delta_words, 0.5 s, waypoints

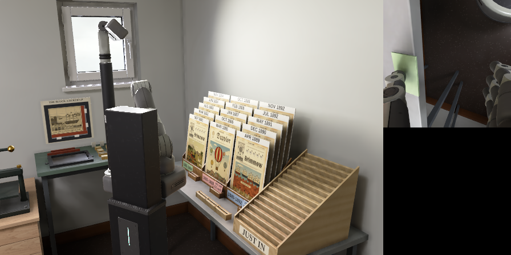R -197 831 1942, 31 94 16, -84 35 -42, 152, tips 0 -94 175, 30 91 178, 0 91 178, -30 90 178. Base. Camera 820, -1 23 97, 100 3 0

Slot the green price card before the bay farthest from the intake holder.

R left 14 down 1 near 6 tipaway 0 close 7t500506502i500500500m500500500r500501500 B500500500
